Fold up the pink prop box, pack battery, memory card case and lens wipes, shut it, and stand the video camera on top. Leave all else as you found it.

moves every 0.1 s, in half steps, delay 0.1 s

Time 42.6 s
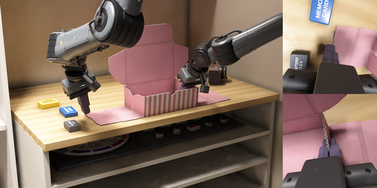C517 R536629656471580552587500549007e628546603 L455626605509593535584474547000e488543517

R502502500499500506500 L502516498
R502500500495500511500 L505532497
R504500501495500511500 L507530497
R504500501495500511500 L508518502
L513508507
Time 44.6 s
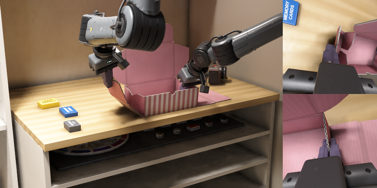C517 R536629656471580552587500549007e628546602 L475606618500588547584474547000e501544511

L560478544513496507500
L562490544511498506524
L557500539505498507500
L546506531498500510540
L529512519495500513540
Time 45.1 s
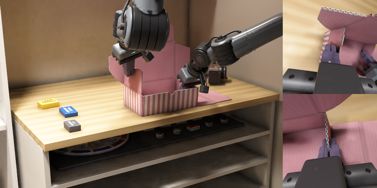C517 R536629656471580552588500548007e628546602 L490601629493585552585477548008e504544510

L510514508495500513540
L502518500495500511540
L502520500495500511530
L502526500493500513500
L500530500493502513500
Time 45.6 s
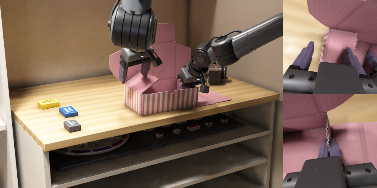C517 R536629656471580552588500548007e628546602 L493606631483586548587490549074e497544515

L497534497493500513500
L497538497494500511500
L500540500494500507500
L500540500
L498540498
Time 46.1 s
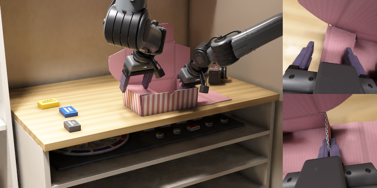C517 R536629656472580553588500548007e628546602 L493615631476587544587500549074e493544521

L497540497500500500500
L495536495
L492530492
L490526492
L492524492500500500460
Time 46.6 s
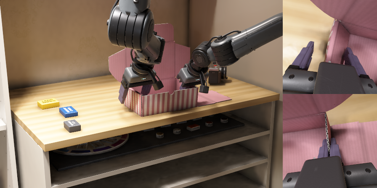C517 R536629656471580553588500548007e628546602 L491624630476587544587500549074e495545523

L493522494500500500460
L497518497500500502460
L498512498
L500506500
L498502500500500500461
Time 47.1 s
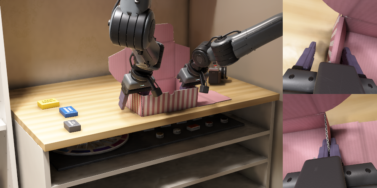C517 R536629656471580553588500548007e628546602 L491629630475586544587500549058e496545523

hold
hold
L494500499500500500465
hold
L491502496
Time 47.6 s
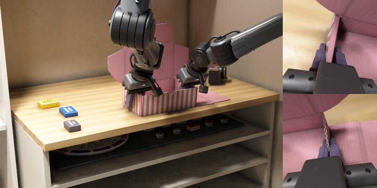C517 R536629656472580553588500548007e627546602 L491629630477586545587499548018e496545523

L498502500498498502500
hold
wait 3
R504506499500498502533
hold
hold
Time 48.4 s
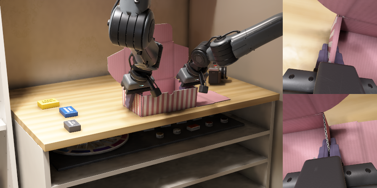C517 R536629656471580552588500548007e627546602 L491629630476586544588500548013e496545523

hold
hold
hold
hold
R502504500
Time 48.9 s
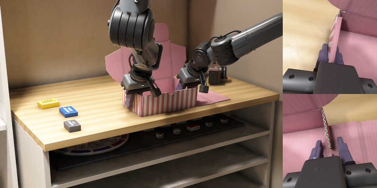C517 R536629656471580552588500548040e628546602 L491629630476586544588500548013e496545523

R506492491
R515470479
R525448471492500498500
R539436474475500492500
R545438489465498492460
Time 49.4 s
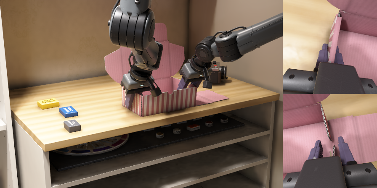C517 R539623651471582550587501549040e634545601 L490629630476587544587500549013e496545524

R548452515463498492500
R553466530465500492500
R556476541470500495500
R563488549474500498500
R566500553479500502500e399510465
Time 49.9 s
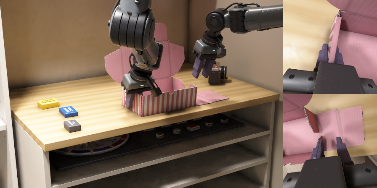C517 R553610656476595521587511548025e634545587 L490629630476587544587500549013e496545524

R568516556486500507500e421506497
R569536550494498511500e459504520
R561554538499498516500e498502526
R549560527501500513500e521502525
R537556518503500507500e524500522
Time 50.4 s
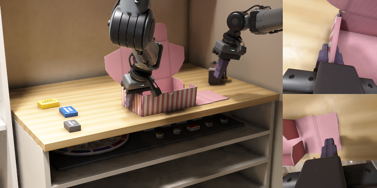C517 R571617669468594509585524547000e618547585 L490629630476587544587500549013e496545524

R524538511
R509516504
hold
R500500500
hold
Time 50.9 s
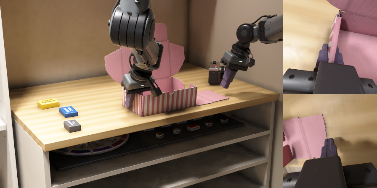C517 R576626671465593510584526547000e621547588 L490629630476587544587500549013e496545524

hold
hold
R498498502
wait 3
R497518503 L500500498503500495500
R495534505 L498500498506500491500
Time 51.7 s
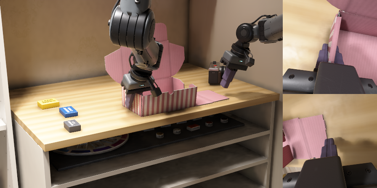C517 R576625672465593511584526547000e621547589 L490629630476587544587500549013e496545524

R493530503 L498500498506500489500
R492516498 L498500500505500489500
R487508493 L498500500504500493500
R482502490 L500500500
R488500491
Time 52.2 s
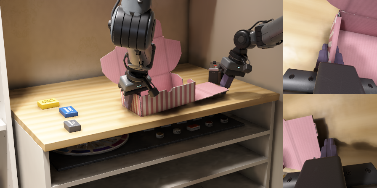C517 R574632672465593510584526547000e622547591 L490629629483586548587490549013e496545520

R495498497
R495492497 L503500503497500503500
R491484496 L503500503494500507500
R489476494 L505502503494500509500
R485468493 L505504503494498509500
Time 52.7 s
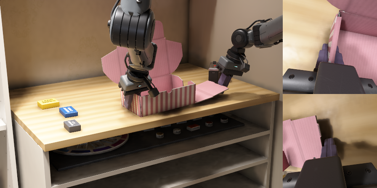C517 R572630670465593511584526547000e621547589 L490629629480586546587494548013e496545521

R479456491504502501500 L505504503497500505500
R471444492509502504500 L504504501
R460438487511504506500
R452438483511504506500
R445444480511504506500
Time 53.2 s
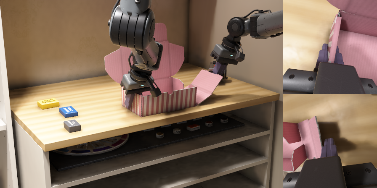C517 R565617668463592516585525547000e620546581 L490629630476586544587500549013e496545524

R439450478513504507500
R436460476513502507500
R432468473513502507500
R430476472510504508500
R435486471511504506524
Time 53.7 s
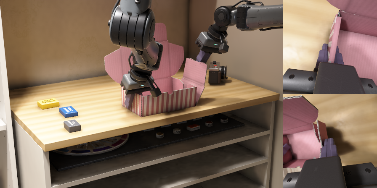C517 R548604662458586528584525548000e624545575 L490629630476586544587500549013e496545524

R442494473511502498500
R454498478508500492540
R472504486506500489540
R489510494506500489540
R498518498506500489540
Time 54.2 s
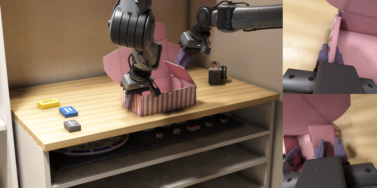C517 R534602655461585536586519548030e626546580 L490629630476586544587499549013e496545523

R498522498506500489530 L504504499498500502500
R500526500505500487500
R500530500505500487500
R503534503507500487500
R505536503506502489500
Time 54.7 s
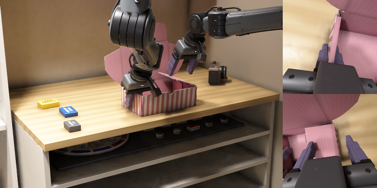C517 R533608655471587541587506549074e625546588 L490629630475586544587500549013e496545524

R502538500
R498540498500500498500
R500540498
R502538500
R508536502
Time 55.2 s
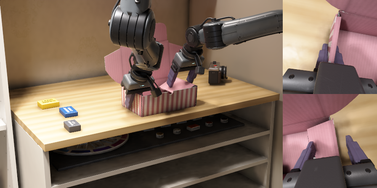C517 R533618655475586544587500549074e622547590 L490629630475586544587500549013e496545524

R511530505
R511526505
R511524505500500498460
R507522504500500498460
R504518501500500500460
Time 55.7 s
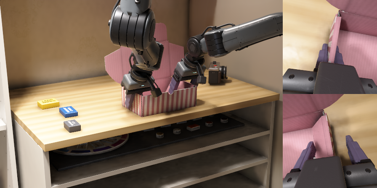C517 R535626656476587544587500549074e621547590 L490629630475586544587500549013e496545524

R500512500500500500460
R502506500500500500471
hold
hold
hold
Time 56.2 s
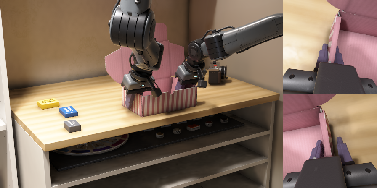C517 R536629656475587544587500549035e620547590 L490629630475586544587500549013e496545524

R503502503500500498473
hold
hold
hold
hold
hold
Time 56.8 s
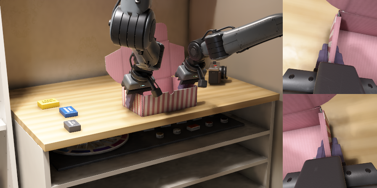C517 R536629656475587543587500549013e620547590 L491629630475586544587500549013e496545524

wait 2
R500502498500500500506 L498504498498500500506
hold
R500504500 L498506500
R500510500 L500510500
R500518500 L500516502
R500524500 L500524500
R500526500 L500526500
hold
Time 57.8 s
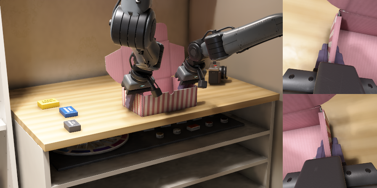C517 R536630656476587543587500549014e620547591 L491630630476587543587500549014e497545524

R500522500502500500510 L500522502502500500510
R500522500
hold
hold
L498518502
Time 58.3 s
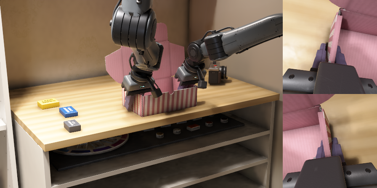C517 R536630656476587543587500549020e620547591 L491630630477588542587499549024e497545525

hold
R500512502 L498512502
R500502502 L496502501
R501498504509500496500 L496498501500500510500
R505498505513500487500 L492498498496500520500
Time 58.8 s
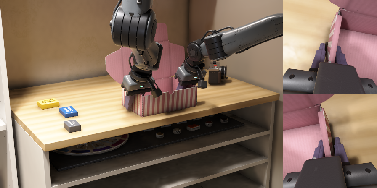C517 R536630656476588542587500549024e620547591 L491630630477588542587499549024e497546524

R505504505513500487500 L492504498494500519500
R502512502 L496512499
R500518500503502497500 L500518500
R498522500502502498500 L500522500
R498524500 L500524500
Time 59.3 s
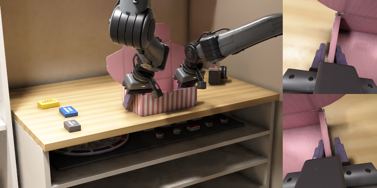C517 R537630657483587547587490549024e617547593 L490630629469587539587510548024e496545528

R498526500 L500526500
R498528500 L500528500
hold
hold
hold
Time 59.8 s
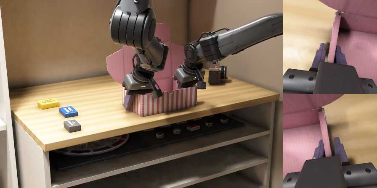C517 R537631657483587546587491549024e617547593 L490631629470587538587509548024e496545528

R500512500502500498509 L500512502502500502508
R500498498500500500500 L500498500500500500500
R501488496 L500488498
R502482492 L503482495
R501486494 L503486495
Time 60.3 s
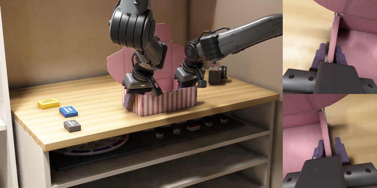C517 R537630656483588545586491549032e618547593 L490629629471588538587508548024e496546527

hold
hold
hold
hold
hold
hold
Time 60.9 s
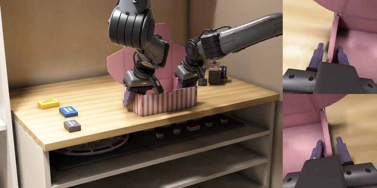C517 R537628655483587546587491549033e619547592 L491628628470587538587509548032e496545526

hold
hold
R500502502
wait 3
R505476485 L511472486e485496482
R510448472 L520442474e475494466
R515432460 L525424460e470490461
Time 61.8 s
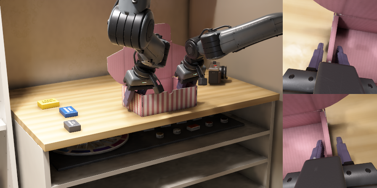C517 R538625655483587546587491549033e620547591 L492625628470587539587509548032e494545524

R518424463498498498500 L520416455500500500534
R537428480493488492500 L488436444495500495500
R555436502488478487500 L451466434490500490500
R569450521483470484500 L426490435488502489500
R576462537482464482500 L411506437488502489500
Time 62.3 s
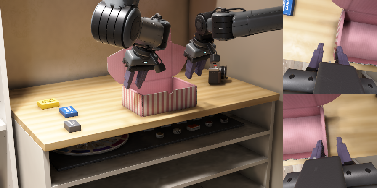C517 R546606648484590540581489557033e634545593 L490607614474590535588507548035e488541509

R580470546482462482500 L407514441488502489500
R580472546482464482500 L405516440488502489500
R568478537483470484500 L401516439486500489500
R553482530488478487500 L405518440486500489500
R529490517493488492500 L408526443490502490500
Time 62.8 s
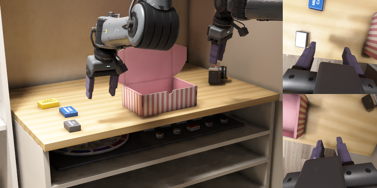C517 R567597659489598518556491582033e632545580 L465611597485596525589502546066e510542502

L417536447492502492500
L443546463495500497500
L469550481
L490534492
hold
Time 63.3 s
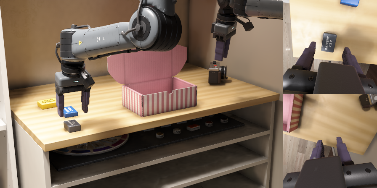C517 R571596661492599515551491586033e629545580 L447621585491598519589500545066e508545511

hold
hold
L499514504498498500500
L498528508500496500500
L496530509
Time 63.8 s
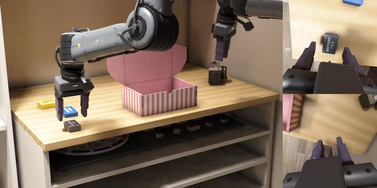C517 R571596661492599515551491585033e630545580 L447624585491598518589500546066e507545511

L496530507500498500500
L497526505
L499520504
L500512502
hold
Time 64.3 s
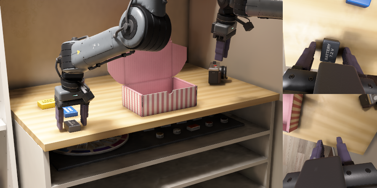C517 R571596661492598515551491585033e630545580 L446631587490598518588500547066e503545513

hold
L500500500500500500466
hold
hold
hold
hold
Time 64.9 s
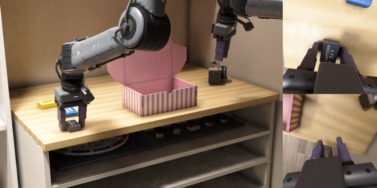C517 R571596661492598515551491585033e630545580 L446632587490598518588500547046e503545513

hold
hold
hold
L502466502500500500494
L509432506
L531420517
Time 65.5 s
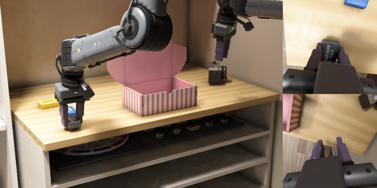C517 R571596661492599515551491585033e630545580 L446627588490598518588500547037e504545512

L557424531
L578442544
L591460553
L595468554
L594472556
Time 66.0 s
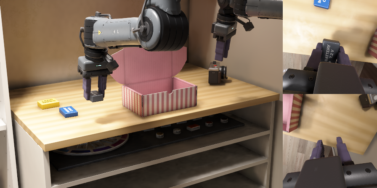C517 R571596661492599515551491585033e630545580 L466610598490598518588500547037e513545511

L593478559500498500500
L593484563
L592490565
L592496567500500498500
L591500569
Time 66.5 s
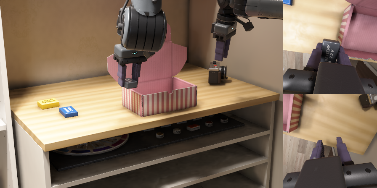C517 R571596661492598515551491585033e630545580 L491606615489598518587501548037e503545514

L593500570
L591500569
L591500569500498500500
L591502569
L583506568
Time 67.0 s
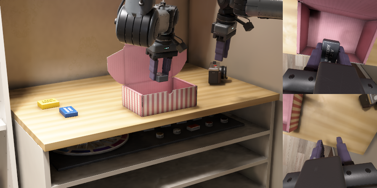C517 R571596661492598515551491585033e630545580 L517606634489598517587501550037e499546535

L559520556
R500500500 L534532542
L512522521
L503506507
hold
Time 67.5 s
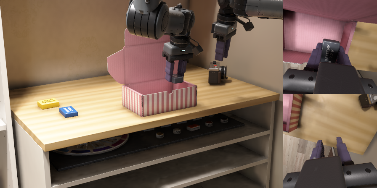C517 R571596661492598515551491585033e630545580 L528611646489598518587501549037e505544551

hold
L500530502
L497562503
L500572502
L500566500
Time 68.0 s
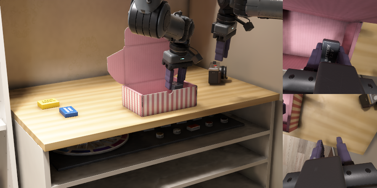C517 R571596661492598515551491585033e630545580 L528620646489598517587501549037e506544553

L500550500502502498500
L500534500
L498520500500500500500
L500508500500500500510
L502502500500500500500
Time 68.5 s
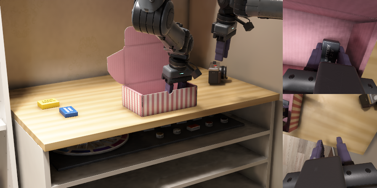C517 R571596661492598515551491585033e630545580 L528631646490598518587500549037e509543556

hold
hold
hold
hold
L500466500
L500430500
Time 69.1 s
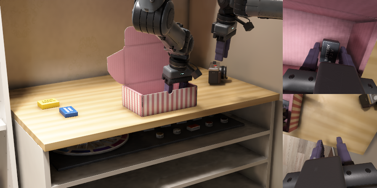C517 R571596661492598515551491585033e630545580 L528630646490598518587500549047e509543556

L497408497
L488404489498504500540
L460426469496526501540
L429456450493546503540
L409482437491556504540
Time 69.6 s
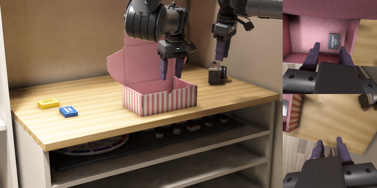C517 R571596661492598515551491585033e629545580 L523608642492598518593501537047e504545547

L406496436491558504540
L407502437491558502531
L407502437491556502500
L407500439491556502500e521502478
L405500440493556505500
